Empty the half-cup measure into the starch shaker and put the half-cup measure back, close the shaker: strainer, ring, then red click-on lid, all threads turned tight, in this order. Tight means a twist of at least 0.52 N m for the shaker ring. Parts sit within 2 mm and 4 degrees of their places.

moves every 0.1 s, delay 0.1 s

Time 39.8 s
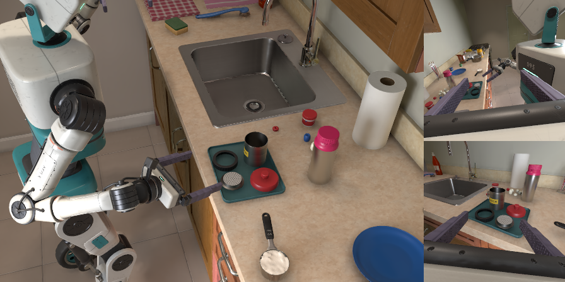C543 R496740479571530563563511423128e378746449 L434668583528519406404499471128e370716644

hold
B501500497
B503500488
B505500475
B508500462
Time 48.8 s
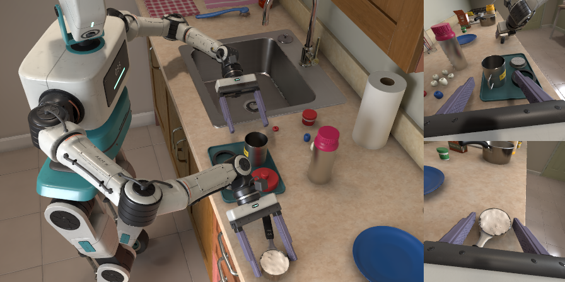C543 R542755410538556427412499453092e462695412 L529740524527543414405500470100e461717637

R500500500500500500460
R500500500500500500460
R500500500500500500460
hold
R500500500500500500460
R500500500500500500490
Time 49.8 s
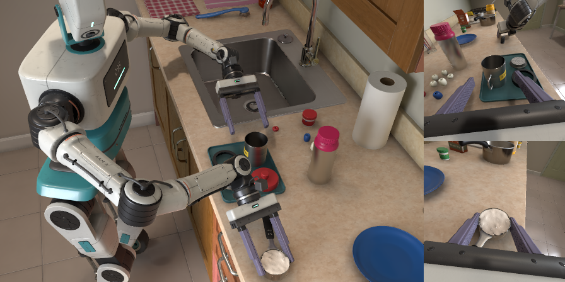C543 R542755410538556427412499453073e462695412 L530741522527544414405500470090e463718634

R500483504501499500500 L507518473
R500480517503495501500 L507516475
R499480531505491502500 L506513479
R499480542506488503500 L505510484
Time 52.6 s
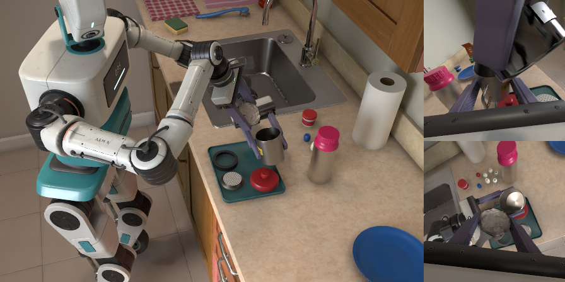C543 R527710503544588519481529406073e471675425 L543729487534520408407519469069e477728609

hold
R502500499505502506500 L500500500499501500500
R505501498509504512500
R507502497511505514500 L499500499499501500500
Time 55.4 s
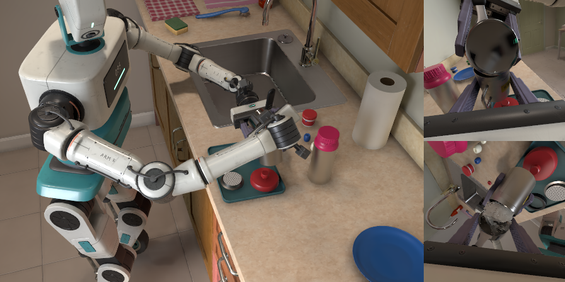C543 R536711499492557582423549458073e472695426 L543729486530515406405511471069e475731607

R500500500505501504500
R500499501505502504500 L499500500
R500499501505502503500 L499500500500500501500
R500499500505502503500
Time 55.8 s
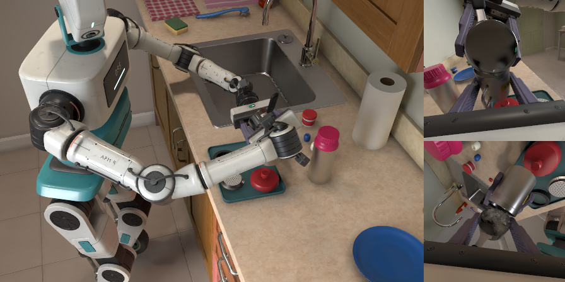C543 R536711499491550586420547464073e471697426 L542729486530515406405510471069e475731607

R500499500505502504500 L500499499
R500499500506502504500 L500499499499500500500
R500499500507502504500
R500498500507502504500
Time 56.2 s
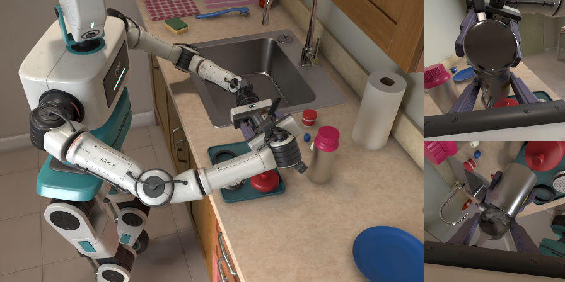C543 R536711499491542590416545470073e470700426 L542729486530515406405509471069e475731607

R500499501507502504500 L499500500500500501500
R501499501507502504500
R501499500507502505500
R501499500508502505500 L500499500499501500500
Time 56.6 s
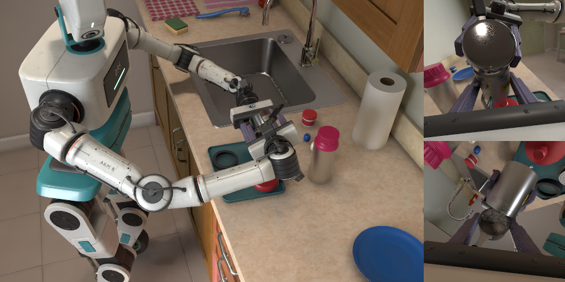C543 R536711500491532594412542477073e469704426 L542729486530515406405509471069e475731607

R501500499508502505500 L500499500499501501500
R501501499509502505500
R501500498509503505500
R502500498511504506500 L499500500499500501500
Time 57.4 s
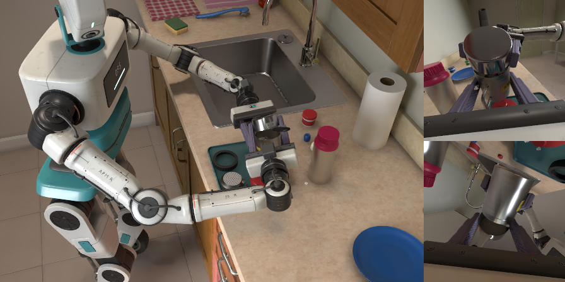C543 R538711498498497600404529499073e464717426 L542729486529514405404506472069e474732606

hold
R500499500500500500500 L500499500
hold
hold
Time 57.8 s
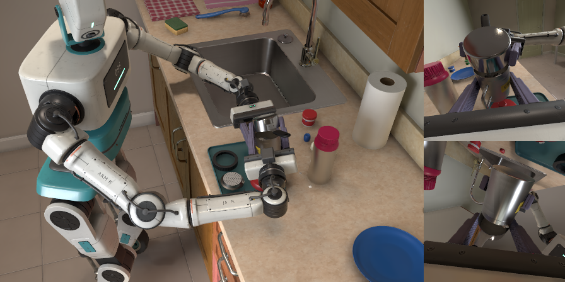C543 R538710498499494600404528501073e464718426 L542729486529514405404505472069e475732606

hold
hold
R499493501498500500500 L501508497
R498488502496500499500 L501516497
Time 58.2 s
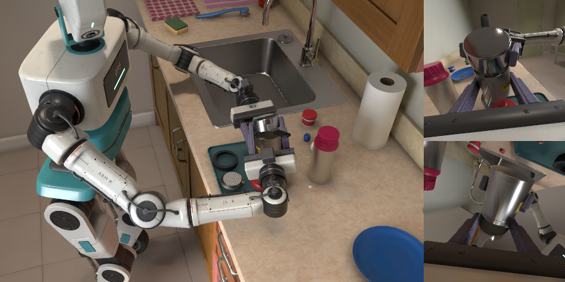C543 R538710498499495600404528500073e464718426 L542730485529514405404505472069e475732606

R500494496490501498500 L497518509504500502500
R502505490485501497500 L494515525509500504500
R502511486482501497500 L490513537512500505500
R502512485481502497500 L487513540513500506500
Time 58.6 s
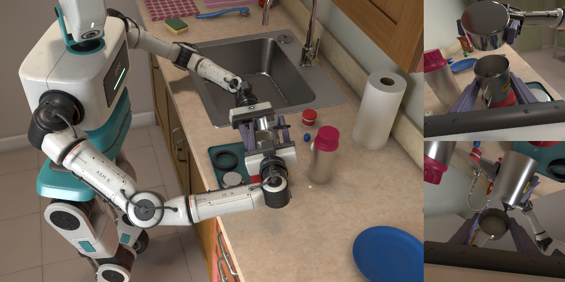C543 R538710495500515599405531496073e464711421 L540737494528526408404503472069e473729614

R503512484481502496500 L487517534513499506500
R503512484481501496500 L488521525511499506500
R503512483481501497500 L492522514507499504500
R503512482481502497500 L496518505504499502500
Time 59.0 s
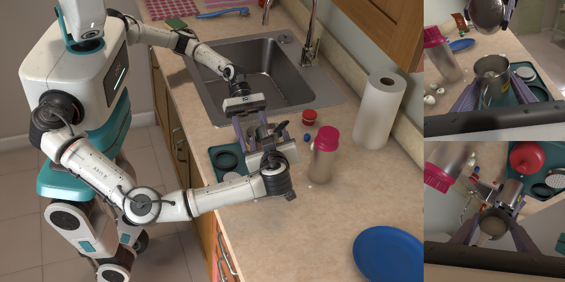C543 R540716487504542590407534488073e464703417 L535746506527542413405500470069e471724623

R502511482481502496500 L498516500
R502511481481501496500 L499513500500500500526
R503512481481501497500 L500508500
R503512480481501497500
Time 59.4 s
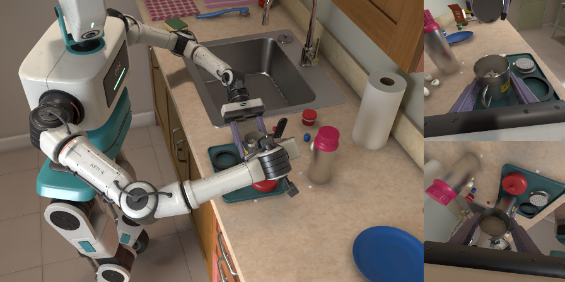C543 R541721479509566575408535480073e464696414 L534751506527543414405500470069e470725623

R502512479481501497500
R502512478481502496500
R502511479482502496500
R502511478482501497500
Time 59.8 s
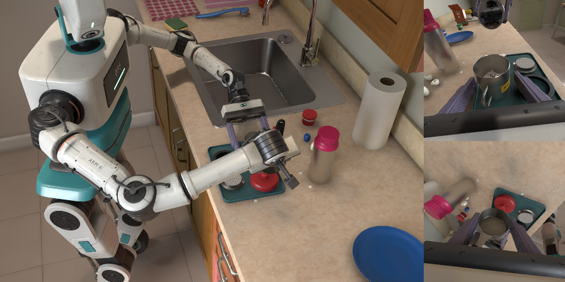C543 R542726470515583553410534473073e463691412 L534751506527543414405500470095e470725623

R502511477481501497500
R502511477481501496500 L500498501
R501511476481501496500 L499489503
R501510475481502497500 L498478506501500500490
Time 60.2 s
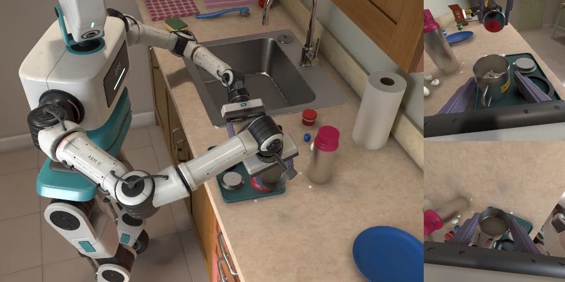C543 R543731460521594527411530465073e463687411 L534749506527543414405500470095e470725623

R501510475481502497500 L498465509501499500500
R501510475482501496500 L497458508502498501500
R500511474482501496500 L495460497506495504500
R500510473481501497500 L493468485511491507500
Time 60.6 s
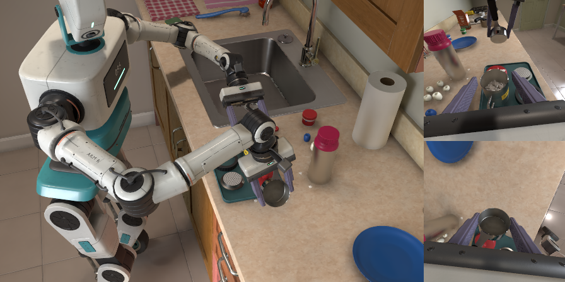C543 R543736449527596500412524460073e462685411 L533733508529548417406499466085e473716626

R501510473481501497500 L489479478513488507500
R501510473481501496500 L484489477512487507500
R499510473481501496500 L478496477511487507500
R499510472481501497500 L474502477512486507500
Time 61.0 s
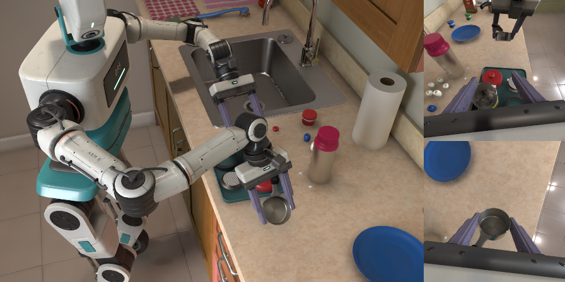C543 R544740437532591472412517455073e462684411 L526727498537565434414497449085e485709612

R499511471482502497500 L471508477511487506500
R499511471482501496500 L471511478510488506500
R499510470481501496500 L476510483508490505500
R498509470481501496500 L483507488506493503500
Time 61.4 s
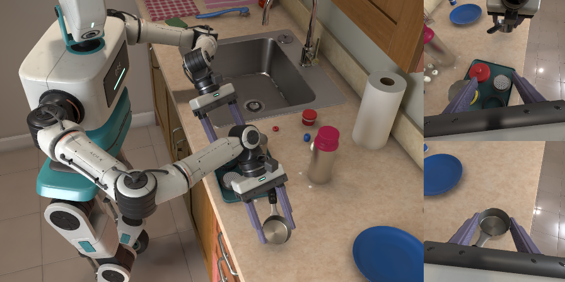C543 R543745424536577447412509453073e462686411 L515731489542577451425499434085e492705592

R498510471482501497500 L491505494
R498510473483501497500
R499511478486501497500
R499511484490501498500
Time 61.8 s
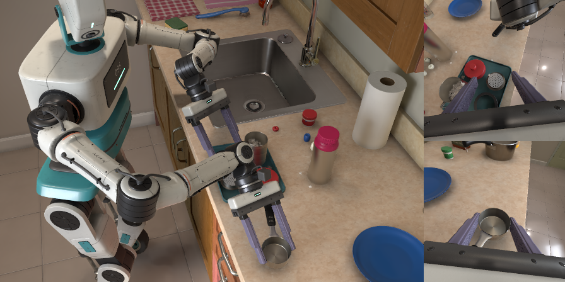C543 R543749412538560430412502453073e462690411 L512732488542578454427500432085e493705588

R499513491495500499500
R499514497498500500500
R499509499
R500503500500500500500
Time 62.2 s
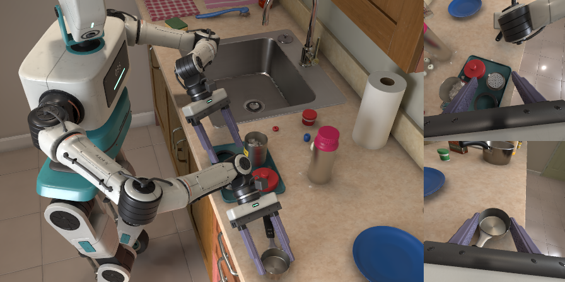C543 R542755410538556427411500453073e463693412 L512732488542578454426500432085e493705588

hold
hold
R500500500500500500522 L501509499500500500487
L503520497
L505530494
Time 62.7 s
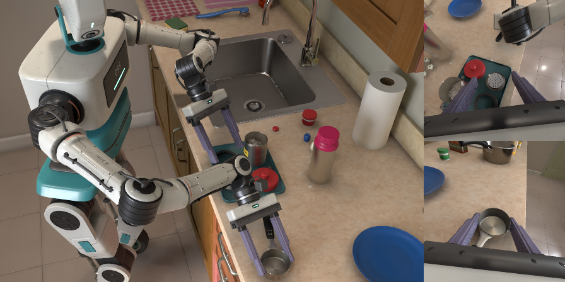C543 R542755410539556427412500453073e463693412 L513735487542579454426500432085e492707588

L505536493
L505534493500500500500
L506528494
L506520493
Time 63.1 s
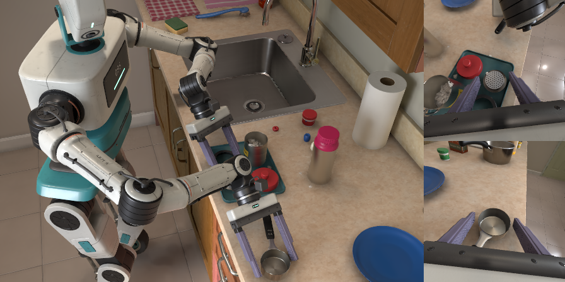C543 R542755410539556427412500453095e463693412 L515749484542579455426500432072e490714588

R499498501 L505514493
R498490503 L504508496
R497480505 L502503499500500500460
R496472508 L500500500500500500460
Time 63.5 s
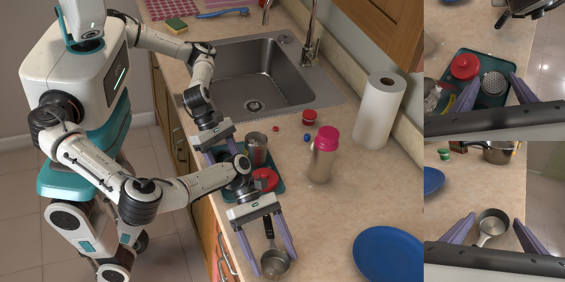C543 R542752411539556427412500453095e463691412 L517754482542579455426500432072e489715586

R496470510500498502500e499481497 L500500500500500500460
R496477512501494505500 Le502495500
R496487514501490509500 L500499500500500500460
R496494515501487511500 L500499500500500500490
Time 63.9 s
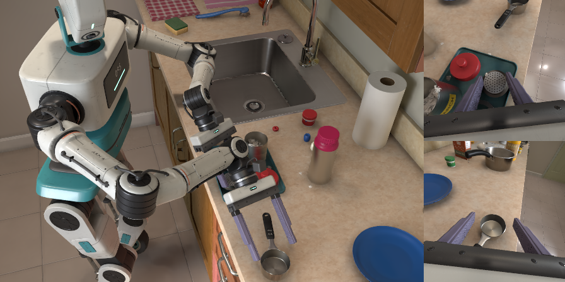C543 R540741415540559430415496448095e462684410 L517754482542579455426500432055e490714587

R495498515501486511500 L500501500500500500490
R495498515502486511500 L500500500500500500490
R495498515502486512500 L500498500
R494499515501485512500 L500490500
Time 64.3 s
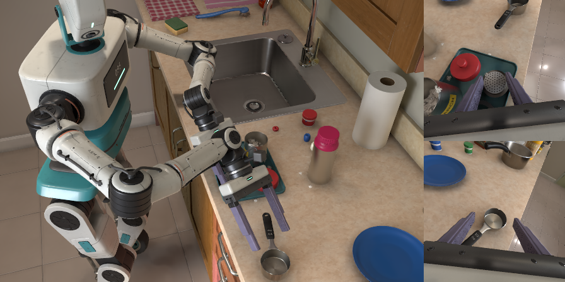C543 R538740422544567440429484431095e459681407 L517754482542579455426500432055e490714587

R493499516501485511500 L501481501
R493499515502485511500 L503470506
R493499514502485511500 L506462513499500499500
R492500514502485511500 L510460520498500498500
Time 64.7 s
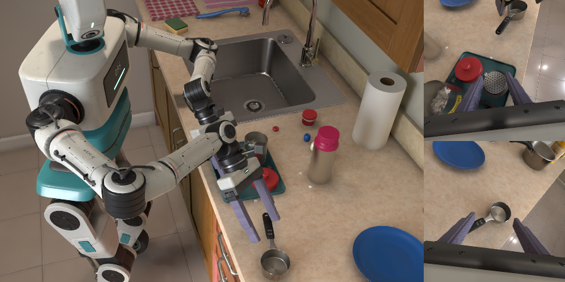C543 R535739429544575451451475417095e456678405 L518744484542579454426500432055e492708588

R491500514502485511500 L515463524497500497500
R491500514502485510500 L520471527497500497500
R490500514501485510500 L522481527498500498500
R490500513501485510500 L519490522498500498500
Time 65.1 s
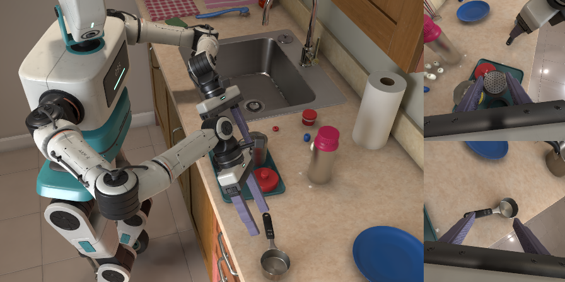C543 R531739435541583463476471408095e454677403 L525730495545575451426500432055e491704600

R490500513502485510500 L514496516
R489501513502485511500 L507500508
R488501512502484511500
R488501512502484510500
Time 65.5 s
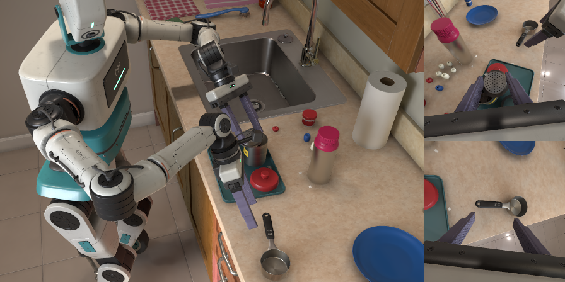C543 R526739440535590474502471404095e452676402 L530728501546573450426500432055e490704604

R487501512502484509500 L500500500
R487500512502484509500
R487501511502485510500
R486501511502485510500
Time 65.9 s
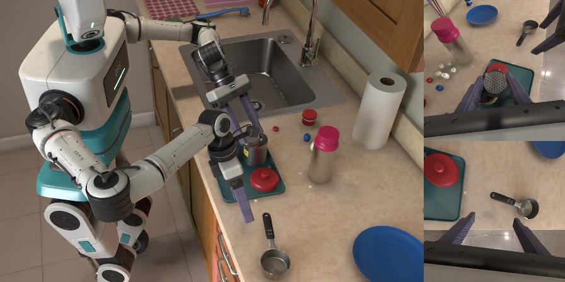C543 R521739446527595484529476408095e451676401 L530728501546574450426500432055e490704604

R485502511502484509500
R485502510502484509500
R484502510502484509500
R484502510503484509500e500499500
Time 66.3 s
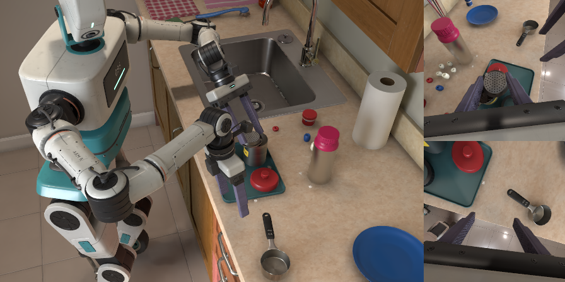C543 R514740450517598492553484417095e451676401 L530728501546574450426500432055e490704604

R484502509503484509500e500499500
R484501508502484508500e501499501
R485502508502485508500
R488501506502489506500
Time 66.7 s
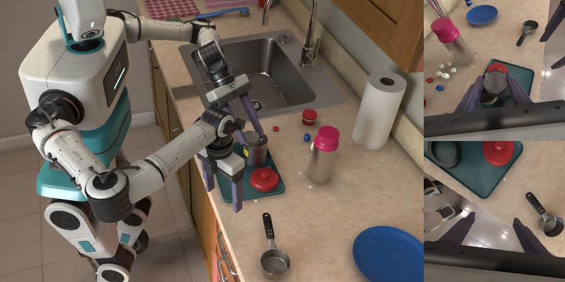C543 R507741454505600498573495432095e452676401 L530728501546574450426500432055e490704604

R492501504502493504500
R496501502501496502500
R499500501500499501500
hold
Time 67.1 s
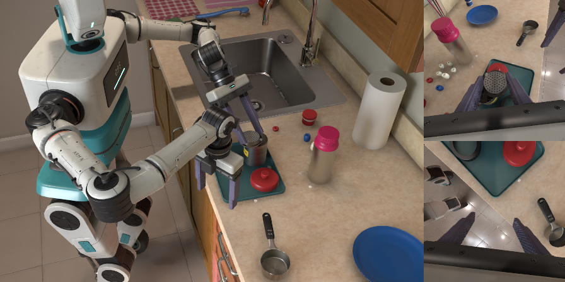C543 R504741455500600500580500440095e452676401 L530728501546574450426500432055e490704604

hold
hold
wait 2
L506502508497500498500
L512504516495499496500
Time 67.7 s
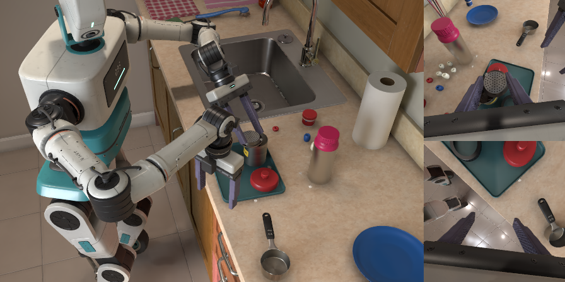C543 R504741455500600500580500439095e452676401 L531728502547572449427500432055e489704606

L514506518495499496500
L511507514496500496500
L505507508
L499507505
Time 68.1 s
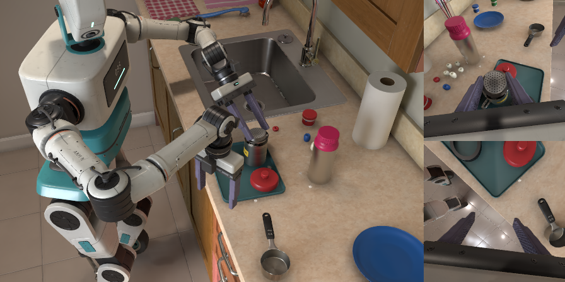C543 R504741456500600500580500439095e452676401 L535731508551567445427500432055e484708614

L497505503501500501500
L498503502503500503500
L500503500506500506500
L501505498508500507500
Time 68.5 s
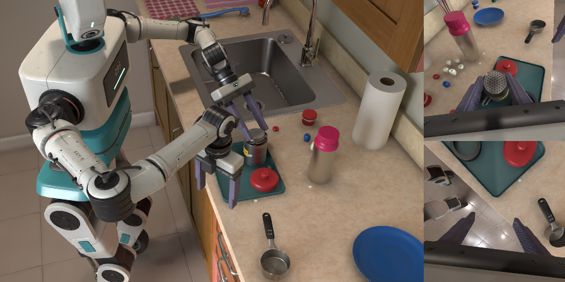C543 R504741456500600500580500439095e452676401 L535733509548571448427500432055e485707613

L502504497508500506500
L501503498506500505500
R500500500
hold
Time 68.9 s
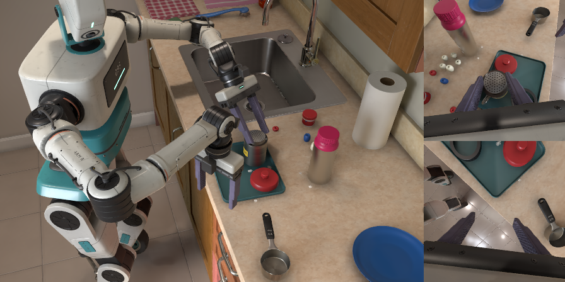C543 R504741455500600500580500439095e452676401 L535734508542579455427500432055e489704607

L500500500
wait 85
L500500500500500500540
L500500500500500500540
L500500500500500500540
L500500500500500500540
L500500500500500500540
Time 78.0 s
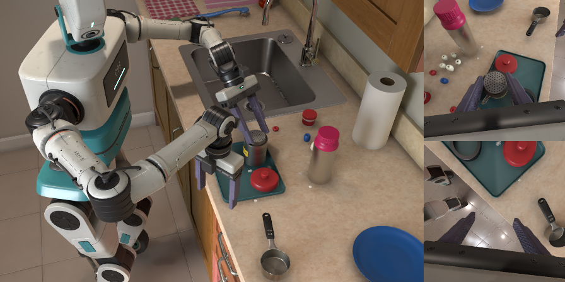C543 R504741455500600500580500439095e452676401 L535734508542578455427500432067e489704608

L500500500500500500527
hold
hold
hold
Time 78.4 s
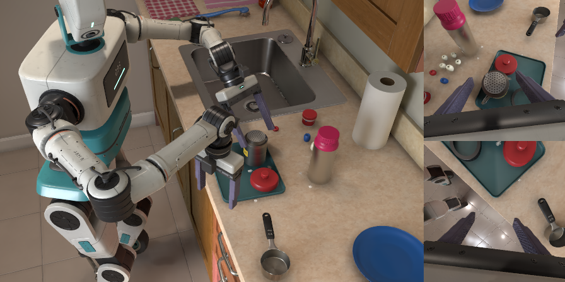C543 R504741455500600500580500439095e452676401 L535734508542578455427500432105e489704608

hold
R501500505500500500497 L500496500499501500500
R502500514500501500500 L500490500499503500500
R504499526500502500500 L500490499497506499500
R505499537500503500500 L500496499493510497500
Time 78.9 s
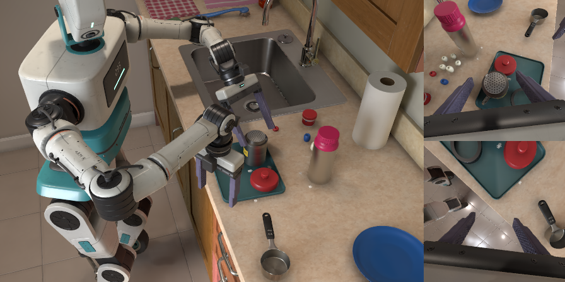C543 R505741460500600500579500439092e456676405 L535732508541578452425500434105e488703609

R506499545500504500500 L500502499491514496500
R507499548500506500500 L500503499490515496500
R507500549500507500500 L499503499490516496500
R507500549500508500500e524495538 L499503499490516496500
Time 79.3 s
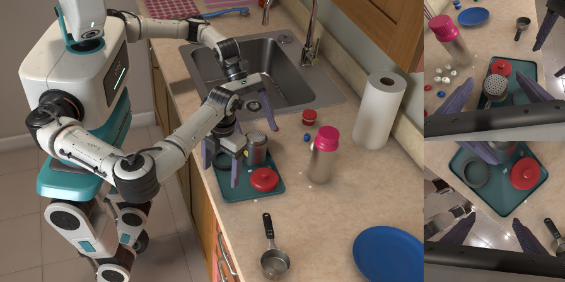C543 R507741479499600500574500433092e467675419 L535732507534568435413496451105e482709617

R506500548500508499500e520494537 L499503499490515496500
R506501545500509499500 L499502500490515496500
R505501537501508500500 L498502499490516496500
R504501527501506500500 L498502500490516495500
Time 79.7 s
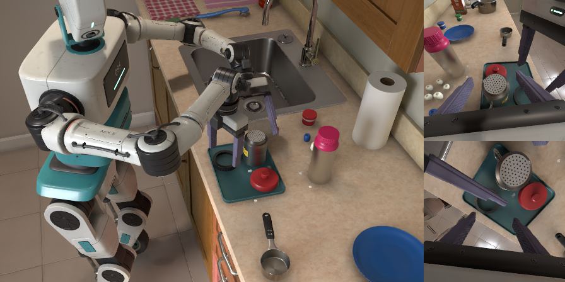C543 R510741499499600499565500424092e475674435 L534733507520556420404496473105e478714620

R502501516501504499500 L498507500491514496500
L498513500492512497500
R500500501 L498522499495509497500
L499530499498504498500
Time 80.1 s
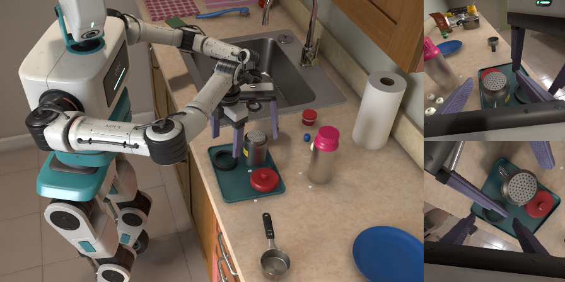C543 R510741505500600500561500421092e476674438 L534737507506544411400499493105e476722618

L499531499
L500527500
L500518500
L500508500
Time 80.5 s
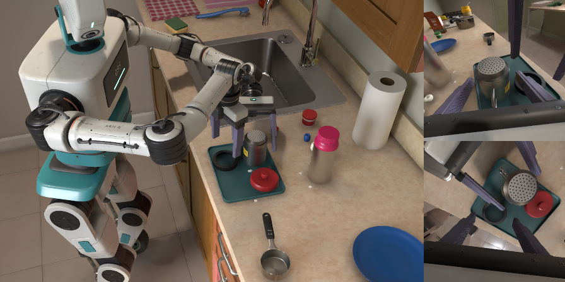C543 R510741505500600500561500421092e476674438 L533750507504544410400500495105e473727616

hold
hold
hold
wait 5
R501510500 L499498504500500500486
